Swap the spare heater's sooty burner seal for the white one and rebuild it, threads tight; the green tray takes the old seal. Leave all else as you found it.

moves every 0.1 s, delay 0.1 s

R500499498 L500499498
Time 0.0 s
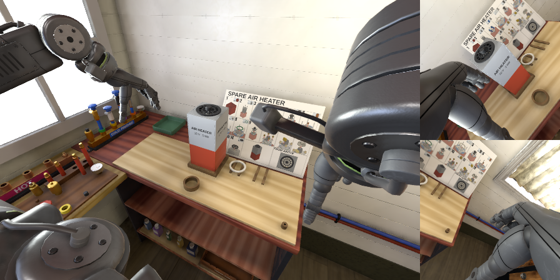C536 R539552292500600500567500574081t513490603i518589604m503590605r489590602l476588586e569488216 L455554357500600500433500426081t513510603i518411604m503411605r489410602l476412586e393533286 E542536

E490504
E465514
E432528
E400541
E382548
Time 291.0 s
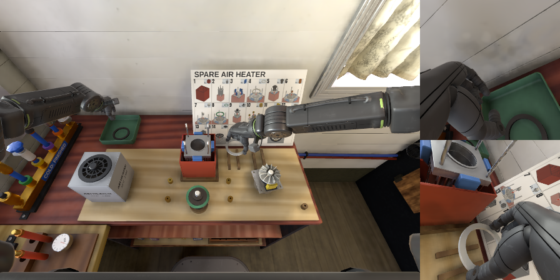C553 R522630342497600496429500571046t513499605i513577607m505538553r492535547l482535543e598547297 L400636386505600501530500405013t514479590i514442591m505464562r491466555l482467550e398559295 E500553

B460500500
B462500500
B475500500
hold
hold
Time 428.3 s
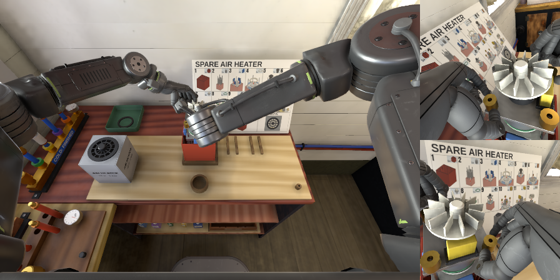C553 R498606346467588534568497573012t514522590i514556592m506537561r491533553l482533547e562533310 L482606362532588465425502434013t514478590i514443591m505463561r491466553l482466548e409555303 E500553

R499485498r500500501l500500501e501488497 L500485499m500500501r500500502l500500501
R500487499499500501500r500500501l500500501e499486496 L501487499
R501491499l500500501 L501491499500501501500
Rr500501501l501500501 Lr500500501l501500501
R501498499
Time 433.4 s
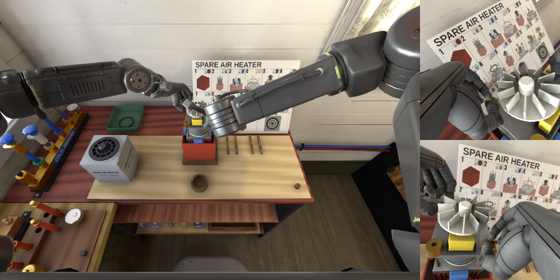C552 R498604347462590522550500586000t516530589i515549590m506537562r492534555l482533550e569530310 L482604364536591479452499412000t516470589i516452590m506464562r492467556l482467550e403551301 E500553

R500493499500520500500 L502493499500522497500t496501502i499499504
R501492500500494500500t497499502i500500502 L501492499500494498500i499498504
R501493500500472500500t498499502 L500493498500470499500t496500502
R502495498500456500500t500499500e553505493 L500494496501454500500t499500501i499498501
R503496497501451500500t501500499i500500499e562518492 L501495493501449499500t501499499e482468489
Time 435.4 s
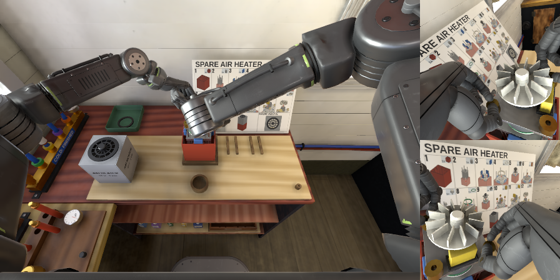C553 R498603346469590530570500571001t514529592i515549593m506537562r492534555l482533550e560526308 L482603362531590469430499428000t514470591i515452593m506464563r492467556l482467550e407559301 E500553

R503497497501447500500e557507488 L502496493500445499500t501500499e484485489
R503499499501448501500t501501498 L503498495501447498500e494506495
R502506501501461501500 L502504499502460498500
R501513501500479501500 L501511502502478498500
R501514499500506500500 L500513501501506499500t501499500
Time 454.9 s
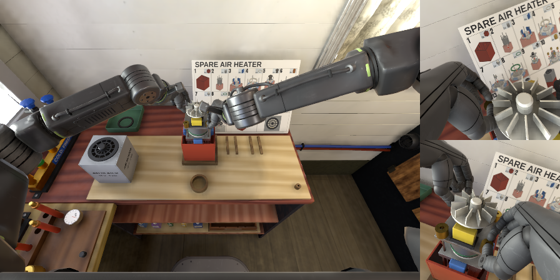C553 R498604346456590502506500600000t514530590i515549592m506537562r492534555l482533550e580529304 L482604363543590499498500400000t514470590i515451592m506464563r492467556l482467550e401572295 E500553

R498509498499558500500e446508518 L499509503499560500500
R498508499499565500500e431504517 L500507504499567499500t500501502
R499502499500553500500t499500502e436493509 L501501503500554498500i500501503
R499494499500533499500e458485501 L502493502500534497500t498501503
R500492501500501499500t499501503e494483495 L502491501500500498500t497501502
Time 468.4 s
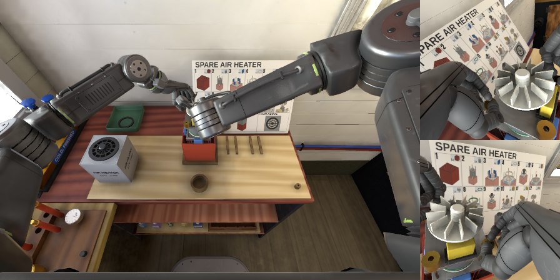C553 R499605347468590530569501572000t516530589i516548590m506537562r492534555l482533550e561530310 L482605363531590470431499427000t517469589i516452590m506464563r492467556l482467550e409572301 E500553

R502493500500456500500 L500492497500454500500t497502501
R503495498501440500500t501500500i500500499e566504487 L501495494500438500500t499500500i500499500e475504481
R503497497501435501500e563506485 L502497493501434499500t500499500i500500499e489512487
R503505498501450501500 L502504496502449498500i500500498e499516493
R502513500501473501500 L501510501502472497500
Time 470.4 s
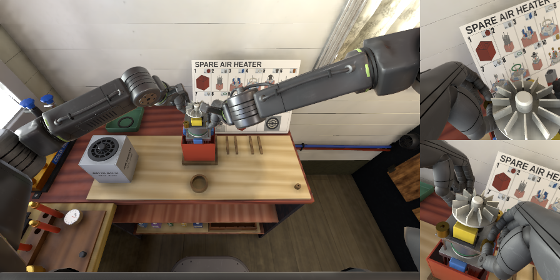C553 R498604346456590502505500600000t515530590i515549591m506537562r492534555l482533550e580529304 L482604362543590500498500400000t514470590i516452591m506464563r492467556l482467550e402575294 E500553

R499508498500564500500e439509519 L500508503499566501500
R499505499500563500500t498500502e430499514 L501505504499565499500i499500502
R499498499500545500500e444488505 L502497503500547497500i499500503
R499492500500519500500i499501503 L502491502500519497500t498501502
R501492501500484500500t498500503e512484493 L501491500500483499500t497500502
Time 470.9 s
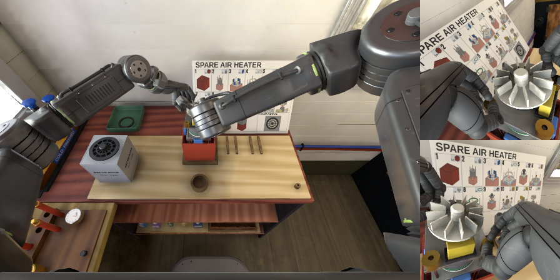C553 R499605347468590530569500572000t515530589i516549591m506537562r492534555l482533550e561530310 L482605363530590470432499427000t517470590i516452590m506464563r492467556l482467550e409573301 E500553

R502493500500456500500e547495490 L501492497500454500500i499498502e472495483
R503495497500439500500t501500500i500500499e566503486 L501495493500437500500t499500500i500499500e475505480
R503497496501435500500t501500499e564507485 L503497492501433499500t500500499i500500499e489514487
R503505498501451501500 L503503497502450498500e500516494
R502513500501475501500t500500499 L502511501502474498500
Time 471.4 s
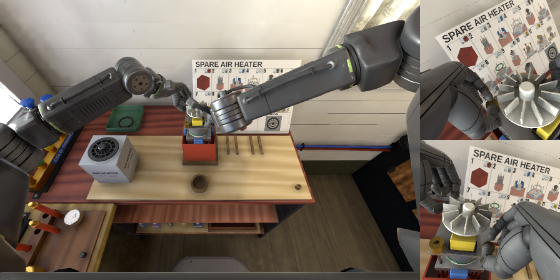C553 R498603346458590511526501597000t514530591i515549592m506537562r492534555l482533550e575527305 L482603362540591488477498403000t514470591i515451592m506464563r492467556l482467550e402573295 E500553

R501514500501510501500 L500514502501511499500
R499509499500540500500e469515515 L499510501500541500500t501500500
R499508498500560500500i500500501e445510519 L499509503499561500500
R498507498499567500500e428502517 L500507504499568499500
R499501499500553500500t498500502e435490508 L501501503500555498500t499502502
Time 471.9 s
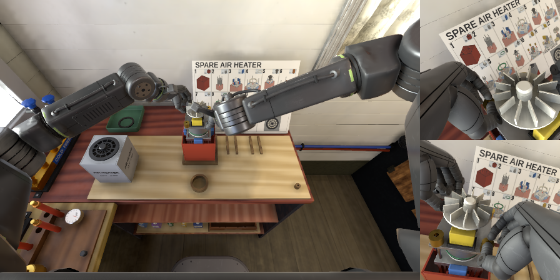C552 R498605347459590516537500593000t516530589i516549590m506537562r492534555l482533550e573531309 L482605363539591484465499406000t516469589i515450590m506464563r492467556l482467550e403574297 E500553

R499494499i499500502 L502493502i500500503
R500492501500497499500e497483495 L501491500501497498500t497501502
R501492501500466500500t499500502i499501502e534490491 L501492499500464499500i499499503
R502494499500444500500t500500501i500501500e562501488 L501494495500441500500i499500501e472503480
R503496496501432500500t501500500i500500499e569506484 L502495492501430499500i500500499e484511485
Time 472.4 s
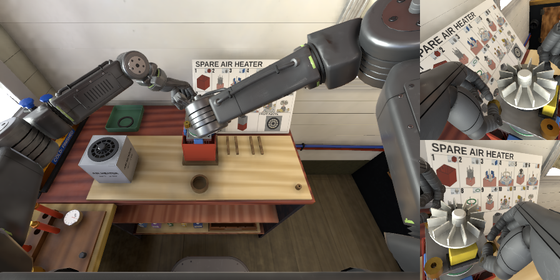C553 R498603346466590527563501577000t514530591i515549592m506537562r492534555l482533550e563526307 L482603362533590472438499422001t514470591i515451592m506464563r492467556l482467550e407572298 E500553

R504503497501443501500t501500499e553510487 L503500495502442498500t500500499e496515491
R503511499 L502509500
R501514500501500501500 L501513502501499498500
R499510499501532500500e477515513 L500511501499533500500
R499509498500555500500e452510518 L499509502499556501500t501500501
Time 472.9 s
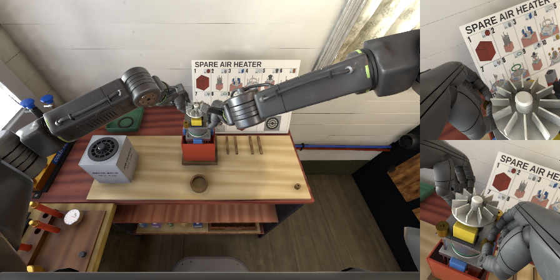C553 R498604346456590503506500600000t515530590i515549591m506537562r492534555l482533550e580529305 L482604363543590499497500400000t514470589i516451591m506464563r492467556l482467550e402575295 E500553

R498508499500566500500i500500502e433505518 L500508504499568500500t500500502
R498503499500559500500t498500502e432495511 L501503504500560498500i499501502
R499495499500539499500e451487503 L501495502500541497500i499501503
R500492500500508499500i499501503e485482496 L501491501501508498500t497500503i499500504
R501492501500475500500t499501502e523486492 L500492499500473499500
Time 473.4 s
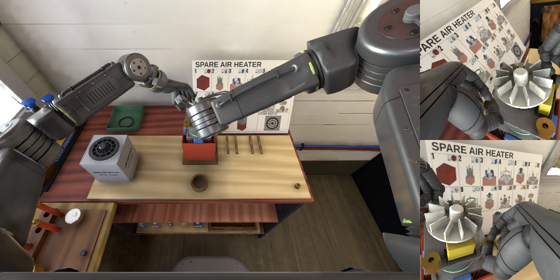C553 R499604347469590531571500571000t515530590i516548591m506537562r492534555l482533550e560529310 L482604363530590469430499429000t517470590i516452590m506464563r492467556l482467550e410573301 E500553

R502493499500449500500i499501500e557499489 L501493496500447500500t497501501e472501480
R502495497500434501500i500500499 L502495492501432500500i500499500e480510482
R503500497501438501500t500500499 L503499494502437498500t500500499i500500499e493515489
R503509499502458501500t501499499 L503506498503456497500t501500499
R502514500501488501500 L501512502502488498500i500500499
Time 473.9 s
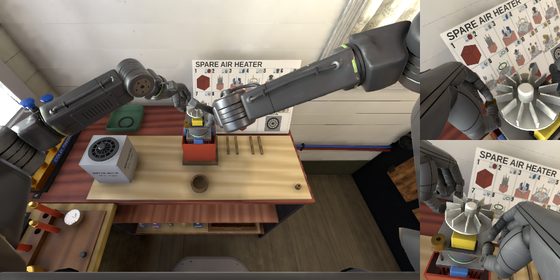C553 R498603346457590508520501598000t514531591i515549592m506537562r492534555l482533550e576527305 L482603362541591491482498402000t513470592i515451593m506464563r492467556l482467550e402574295 E500553

R500512499500523500500 L500512502500524499500
R499509498499549500500e460514517 L499510502499550501500t501500500
R498508498500564500500t499500501e438509519 L499509504499565500500
R498506498500563500500e429498514 L500505504500565499500
R499498499500546499500t498500502e443488505 L501497503500547498500t498501502
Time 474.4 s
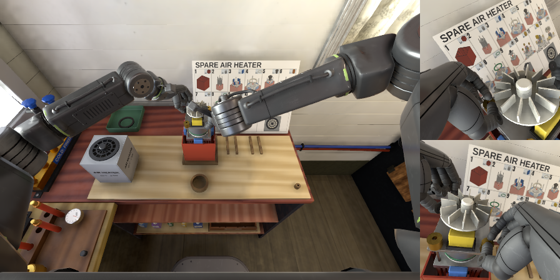C552 R498605347460590519544500590000t516530589i516549590m506537562r492534555l482533550e571531309 L482605363538591481458499409000t516470589i516451590m506464563r492467556l482467550e404574298 E500553

R499492500500519499500 L501491501500519498500i499499503
R501492501500484500500i499501502e512484493 L501491500500483499500t497500502i499498503
R502493500500456500500t499500502e548495490 L501492497500454499500t497500501i499498502
R503495497500439501500t500501500e567504487 L501494494501437500500t499500500i500499500e473496482
R503496497501435501500t501500499i500500499e565506484 L503495493501433499500t500500499i500501499
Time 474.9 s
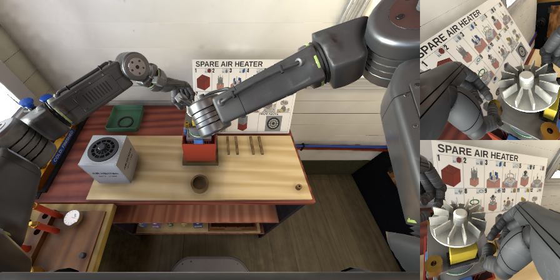C553 R499603346465590525559501581001t514530591i515549592m506537562r492534555l482533550e565526306 L482603362534590474443498418001t514470591i515450593m506464563r492467556l482467550e406571297 E500553

R503497498502451501500 L503496496502450497500t501500499
L502497500502470497500
R500499500501488501500 Lt501500500
hold
R500499499500499500500
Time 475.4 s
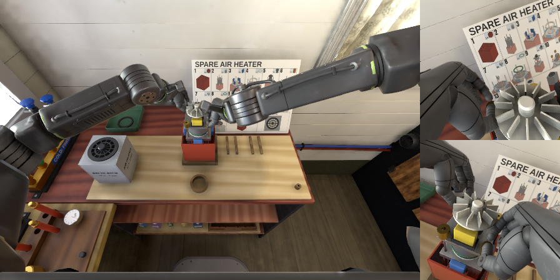C553 R498602345456590501502500600001t515530590i515549591m506537562r492534555l482533550e581527303 L482602362544590501502500400001t513471590i515451592m506464563r492467556l482467550e401573295 E500553

Lt502499500
hold
hold
Lt503500500
R501504499 L501504499
R502512499 L502512499
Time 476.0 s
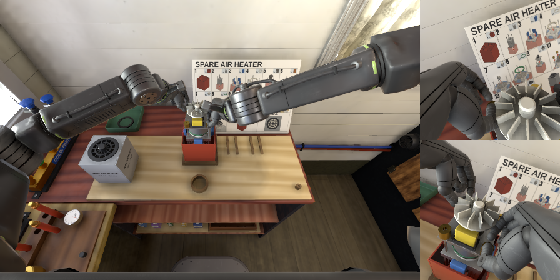C553 R498602346456590501501500600001t515530590i515549591m506537562r492534555l482533550e581527303 L482602362544590501503500400000t514470590i515451592m506464563r492467556l482467550e402573295 E500553

R502516499499511500500 L502515500500513501500
R502512498499532500500e478514513 L502513500499534501500
R501509497499551500500i500500501e457514518 L501509501499553501500
R500508498500562499500e440509519 L501508503499564500500
R499506498500562499500t497500502e432500514 L501505503500564498500t499502502
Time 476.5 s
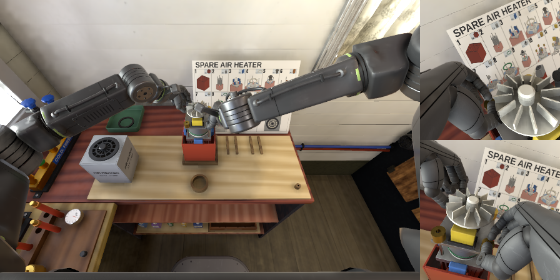C553 R499605347458590512527501596000t517530589i516549590m506537562r492534555l482533550e576531307 L483605363541590488474499403000t517468589i516451590m506464563r492467556l482467550e402572296 E500553

R499499498500545499500i499501503e446494507 L502498501501547498500i499499504
R500492499500521499500 L502491500501522498500t497502503
R501492500500487500500t496501502i499501503e511489495 L501491499501486499500t496502502i499498504
R502493500500460500500e544495491 L500493497500458500500
R503495498500442501500t500501500i500500499e567508488 L501495494500440500500t499500500i500500499e473501482
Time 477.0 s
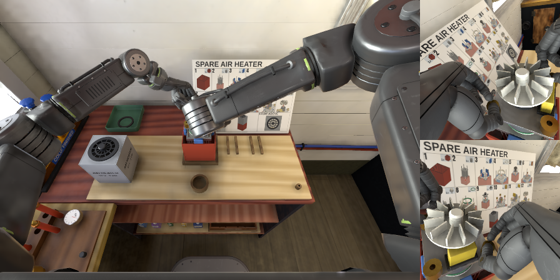C553 R499604346469590530570500571000t514530591i515549593m506537562r492534555l482533550e561528308 L483603362531590469430499428001t515471591i515451593m506464563r492467556l482467550e409571300 E500553

R503496497500435501500t501500500e568512484 L502496492501434499500t500499499e486510486
R503503499501447501500t502500499 L503502496502446498500e498516493
R502511500 L501510500e502513497
R501514500501500501500 L500513502501500498500
R499510498501531500500e480515512 L499511501499531500500t501500500
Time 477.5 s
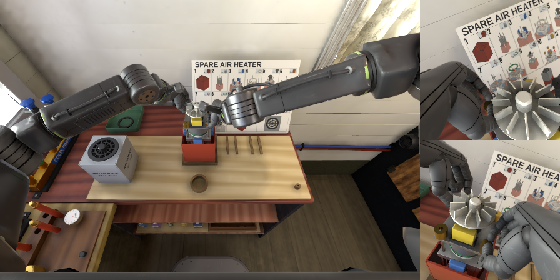C553 R498604346457590502506501600000t514531591i515549592m506537562r492534555l482533550e581531304 L482604362543590498497500400000t514470591i515451592m506464563r492467556l482467550e401573295 E500553

R499509498500552500500i500500501e456517519 L499510502499553501500
R498509498500563500500t499499502e437509520 L500509504499565500500
R498505499500560500500e427490513 L501505504500561498500
R498497499500542500500i499500502e443479504 L501497503500543497500t498501502
R499492501500514499500t498499503i499501503 L501491501500515497500i499500503
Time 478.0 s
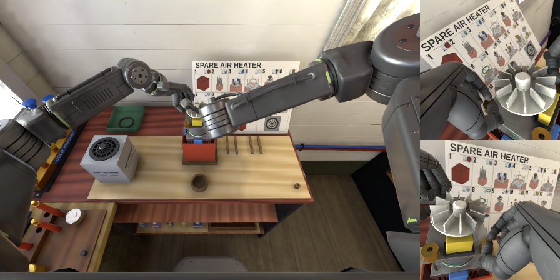C552 R499605347465590526561501579000t516530589i516548590m506537562r492534555l482533550e567534311 L482605364533591473440498420000t517470589i516451590m506464563r492467556l482467550e406572300 E500553

R500492502500481500500t498499503e514483492 L500491500500481499500t497500502
R501493500500456500500e548496490 L501493497500454500500t497500501e472494483
R503495497500441500500t500500499i500500499e565504486 L501495493500439500500t499500500e475503481
R503497497501437501500e562507484 L503496493501435499500t501500499i500500499e489511488
R503505498501451501500t501501499 L503503497502449498500e499514494
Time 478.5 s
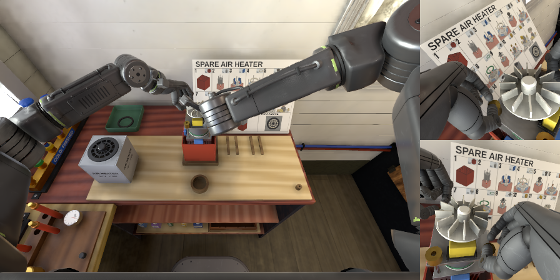C553 R498603346461590518543501590001t514529592i515549593m506537562r492534555l482533550e571528306 L482603362538591481458498409000t513470591i515451593m506464563r492467556l482467550e403570296 E500553

R502513500501473501500 L502511501502472498500
R501514500501507501500 L500514502501507499500
R500510499500536500500e476515513 L500511501500537500500
R499509498500556500500e451510518 L499509502499557501500
R498508499500565500500e431500517 L500508504499566500500
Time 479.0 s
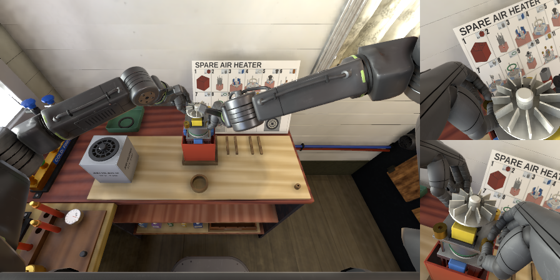C553 R499605347457590508518500598000t516530589i515549590m506537562r492534555l482533550e579532307 L483605363542590493484500401000t516469589i515451590m506464563r492467556l482467550e401573296 E500553

R499504499500557500500t498500502e433493511 L501503504500558498500i500501503
R499496500500537499500i499501503e454488504 L501495502500539497500t497501502
R500492501500507499500t497500502e488487498 L501491501500508498500t496501503i499500504
R501492502500476500500e523488493 L501492500500474499500
R502494499500452500500e554500489 L501493496500450500500i499499502e471495481
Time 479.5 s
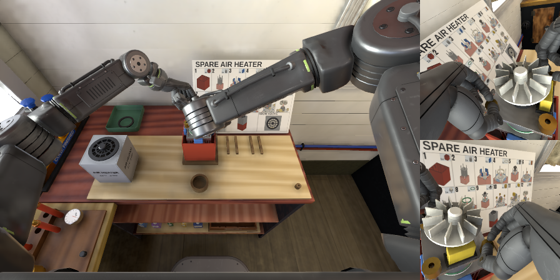C553 R499604347470590531572500569000t514530591i515549592m506537562r492534555l482533550e560529309 L482604363530590468428499431000t515470591i516452592m506464563r492467556l482467550e410571301 E500553

R503495497500439501500t501500500i500500499 L501495493501437500500i500500499e477506482
R503498497501438501500 L503497493501437498500t500500499
R503506499501455501500t501500499 L503505498502453497500t501499498
R502514500501479501500 L502512501502478498500t501499499
R500514499500513500500 L500513502500513499500
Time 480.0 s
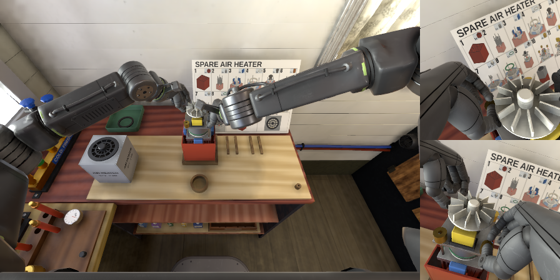C553 R498603346457590504510501599001t514530591i515549592m506537562r492534555l482533550e580529305 L482603362543590496492499400000t513470591i515452592m506464563r492467556l482467550e401573295 E500553

R499510498500540500500e470515515 L499510501499542500500i500499500
R499509498500559500500i500500501e446508519 L499509503499560501500t500501501
R499508499500565500500t499500502e428500517 L500508504500567500500
R499502499500554500500e436492510 L501502504501554498500t499502502
R499494500t498501503i499500503 L501493502500534497500i499499503
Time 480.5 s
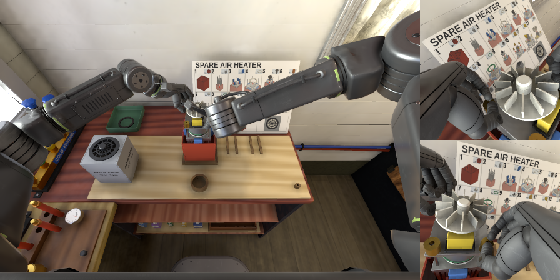C552 R499605347462590523553501585001t516529589i516549590m506537562r492534555l482533550e569532310 L482605364535591477448498415000t517469589i516452590m506464563r492467556l482467550e405572299 E500553

R500492501500501499500e495486496 L501491501500500498500t497502502
R501493501500470500500t498501502e529488491 L500492499500469499500t496501502i499498503
R502494499500448500500e557500488 L501494495500446500500t499500501i500499501e470497481
R503495497501437501500t500500499i500500499e567506485 L502495492501435500500t500499499i500500499e480506484
R503499497501441501500t501500499 L503498494502439498500i500501499
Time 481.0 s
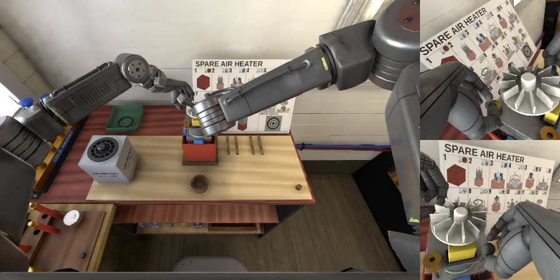C553 R499603346463590522553501585000t513530592i515549593m506537562r492534555l482533550e568527306 L482603362536590477449498414001t514471591i515450593m506464563r492467556l482467550e404570296 E500553

R503509499501459501500 L503506499503457497500
R501514500501486501500 L501513502502485498500
R500513500500519500500e488514509 L500513502500520499500
R499509499500545500500e464513516 L499510501499546501500
R499509499499561500500e441507519 L499509503499562501500i500500501
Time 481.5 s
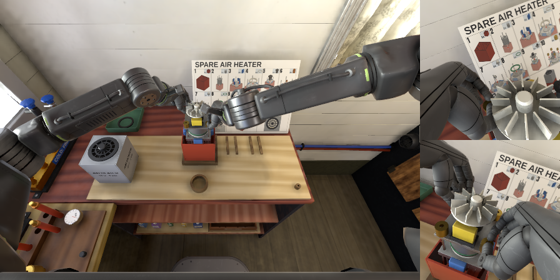C553 R498605346456590504510500599000t515530590i515549591m506537562r492534555l482533550e580531305 L483605363543590497492501400000t515469589i515451591m506464563r492467556l482467550e401574295 E500553

R499507499500565500500e428499516 L500507504499566499500t500501502
R499501499500550500500t499500502e440491508 L501500503500551498500
R499494500500527499500i499502502 L501492502500528497500t498501503i499500503
R500492501500494499500t499499503e502486495 L501491501500494498500i499499503
R501493501500465500500i499502502e536491491 L500492499500463500500t496502502i499499503
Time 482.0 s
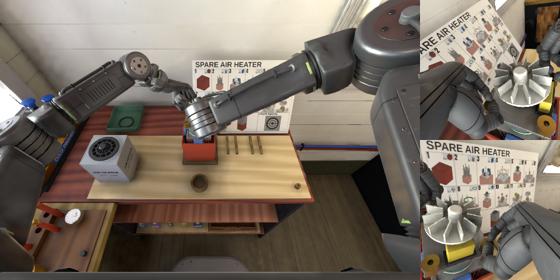C553 R499604347469590531572501569000t514531589i515548591m506537562r492534555l482533550e561529310 L482604363529590469428499431000t517469590i516452591m506464563r492467556l482467550e410572301 E500553

R502494498500445501500i500500501e561502488 L501494494500443500500t498501500i500499500e471500480
R503495497501435501500t500500499i500500499e567506484 L502495492501433499500t500500499i500500499e483509484
R503502497501444501500i500499499 L503500494502442498500
R503511500501464501500 L502509500503462498500
R501514500501496501500 L501513502501495498500
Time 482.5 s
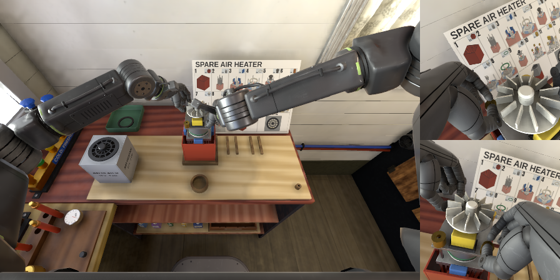C553 R498603346457590506516501599001t514530591i515549592m506537562r492534555l482533550e578529305 L482603362542591493486498401001t514471591i515451592m506464563r492467556l482467550e402572295 E500553

R500511500500528500500e482515511 L500512502500529499500
R499509498500551500500e457512517 L499510502499552501500
R499509499500563500500e436504518 L500509504499564500500
R499506499500561500500t500500502e429494513 L501505504500563499500
R499498500500544499500t500500503i499502503e446489506 L501497503500545498500
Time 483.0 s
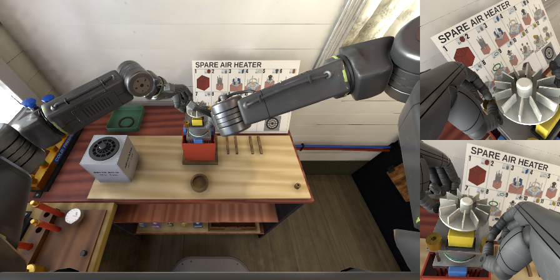C552 R499605347460590519545501589000t514530588i516548590m506537562r492534555l482533550e572532310 L482605363537591481456499410000t516470589i516451590m506464563r492467556l482467550e404572298 E500553

R499492500500518499500 L501492502500519498500t497500502i499500503
R500492501500485500500t500498504i499503503e513488494 L501491500500484499500i499499503
R501493500500458500500e546496491 L501493497500456500500t497500501
R503495497500441500500t500499500i500500499e565504486 L501495493501438500500t499500500e474503480
R503496497501435501500t500500499e564506484 L502495492501433498500t500500499i500500499e487512487
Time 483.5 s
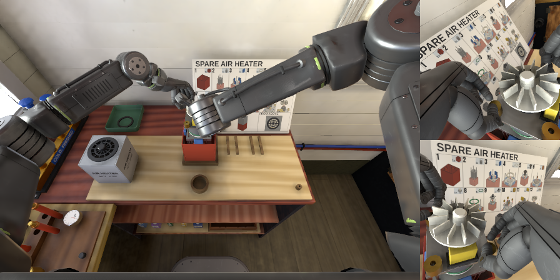C553 R499603346465590525559501581001t514530592i515550593m506537562r492534555l482533550e565527307 L482603362533590474442498419000t514470591i515451593m506464563r492467556l482467550e406570297 E500553

R503497498501450501500e546505486 L503495496502448497500
R503498500501470501500 L502496501502468497500t501500500
R501499500501487501500 Lt501500500
hold
Lt502500500
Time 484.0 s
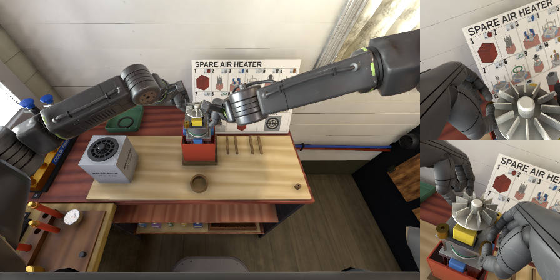C553 R499603346457590501502500600000t514530591i515549592m506537562r492534555l482533550e582529303 L482602363544590500501500400000t513470590i515451592m506464563r492467556l482467550e402574295 E500553

hold
Lt502500500
R501503499 L501503499
R500511499 L500510498500500501500
R500515499500510500500e490513508 L500515498500510501500t502500500
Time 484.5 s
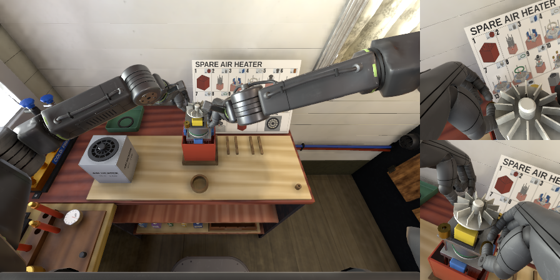C553 R499603345456590500501500600000t514530591i515549592m506537562r492534555l482533550e583529303 L483602363544590501502500400000t514470590i515451592m506464563r492467556l482467550e402574295 E500553

R500512498500530500500e477513513 L501513498500531501500
R500509498499549500500e458514518 L500509500499551501500
R498508499499563500500e438506519 L500508503499564501500
R498506499500564500500e427494514 L501505503499565499500t500502502
R498499499500547499500i499501502e439484506 L502498502500548498500t499502502i500501503
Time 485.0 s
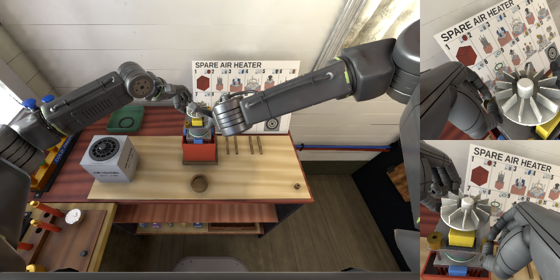C552 R499605347460590518542501591000t515531589i516548590m506537562r492534555l482533550e573533309 L482605363538591482459499409000t517469589i515451589m506464563r492467556l482467550e403572298 E500553

R499492500500521499500i499501503 L502491500500523497500t498502502
R500491501500487499500t500498504e509482493 L501491499501486499500t497502502i499499504
R502493500500458500500e545494490 L500492497501457500500e473495483
R503494497501441501500t500499500e565503487 L501495493501439501500t499500500i500499500e474504481
R503497496501435501500t500500499i500500499e565507484 L502496493501434499500t500499499i500500498e488512487
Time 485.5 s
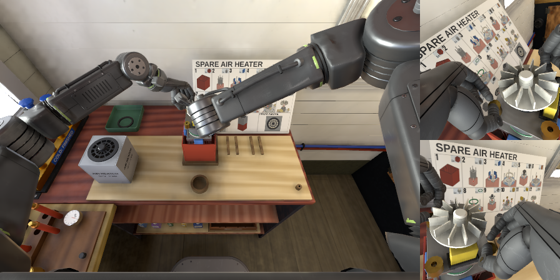C553 R498603346465590525560501580001t514530592i515549593m506537562r492534555l482533550e564526307 L482603362534590474441498419001t515471591i515451593m506464563r492467556l482467550e406570297 E500553

R503504498501449501500 L503502496502447498500e498515493
R502512500 L501510501
R501514500501504500500 L500513502501504499500
R499510499500535500500e476515513 L499511501499536500500
R499509498500557500500e450510518 L499509503499559500500
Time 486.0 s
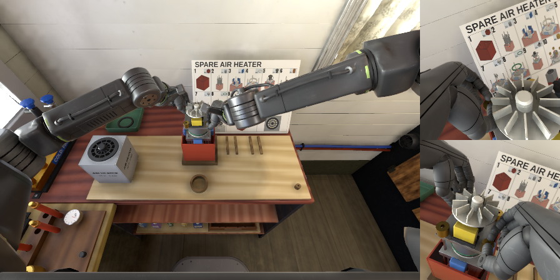C553 R498605346456590503506500600000t515530590i515549591m506537562r492534555l482533550e580530305 L482605362543590499497500400000t515470590i515451591m506464563r492467556l482467550e401575295 E500553

R498508499499567500500e431506518 L500508504499569500500i500501502
R498503499500557500500e433494511 L501502504500559498500t499501502
R499495499500536499500e454487503 L501494502500538497500t498501502
R500492500500504499500t501498504i499502503e489483496 L501491501500504498500t497501502i499499503
R501492500500472500500t501497504 L500492499500470499500i499498503
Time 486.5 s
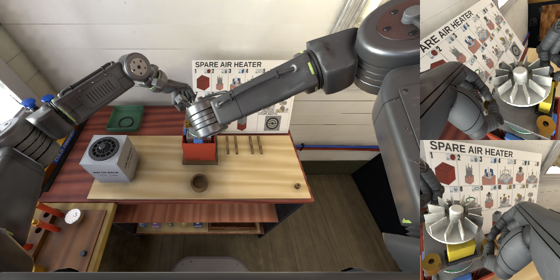C553 R499605347469590531571501570000t514532589i516548590m506537562r492534555l482533550e560529310 L482605363529590469429499430000t516470590i516453590m506464563r492467556l482467550e409572301 E500553

R502493498500448500500e558500489 L501493495501446500500t497500501e471498481
R502495497501436501500t500500499i500500499e567506486 L502495492501434499500t500499500i500500499e480507484
R503500497501440501500i500499499 L503498494502438498500e494515490
R503509499501459501500 L502506499502457497500e501515495
R502514500501486501500 L501512502502486498500t501500499
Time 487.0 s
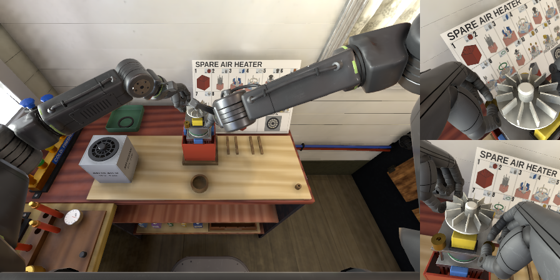C553 R498603346457590508520501598001t515530591i515549592m506537562r492534555l482533550e577527305 L482603362541591491482498402000t514470591i515451592m506464563r492467556l482467550e402573295 E500553

R500512500500520500500 L500513502500521499500
R499509498500547500500e464514516 L499510502499548501500
R498509498500563500500e440509519 L499508503499565501500
R498506498500565500500e429500515 L500505504499566499500t499501502
R499499499500548499500t500499503i500502503e441490507 L501498503500549497500t498501502i499501503
